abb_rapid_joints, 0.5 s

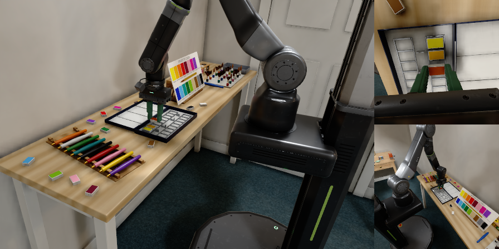R joints -7 50 105 0 25 -75, 474 -11 45, 0 0 -100, 99 -14 0, 31. Torso joints 480. Base. Camera 98 857 497, 24 -86 -45, -95 -31 7
MoveAbsJ [-7.5,49.9,104.6,0.0,25.4,-74.7], vmax, fine, tool0;
g_MoveTo 30.6;
Set_torso [479.7];
Set_base [0.0,0.0,0.0];

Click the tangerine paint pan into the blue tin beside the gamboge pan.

MoveAbsJ [-7.1,50.2,104.5,0.6,25.1,-75.4], vmax, fine, tool0;
g_MoveTo 0.6;
